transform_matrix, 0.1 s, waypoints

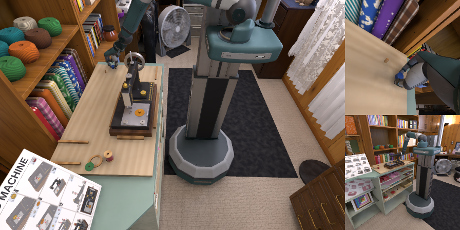R -129 -639 904, -1 -2 -100, -33 -94 2, 8, tips 15 30 124, 16 62 125, 7 44 72. Base. Camera 883 -262 1606, -66 0 -75, -2 100 2
matrix: 0.943 -0.333 -0.006 -0.129 -0.333 -0.943 -0.022 -0.639 0.002 0.023 -1.000 0.904; gripper: 0.008; thumb: 0.015 0.030 0.124; index: 0.016 0.062 0.125; middle: 0.007 0.044 0.072
base: 0.000 0.000 0.000

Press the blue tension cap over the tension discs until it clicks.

matrix: 0.942 -0.335 -0.008 -0.129 -0.335 -0.942 -0.022 -0.639 0.000 0.023 -1.000 0.904; gripper: 0.000; thumb: 0.017 0.047 0.119; index: 0.018 0.047 0.120; middle: 0.006 0.044 0.072
base: 0.001 0.000 0.001
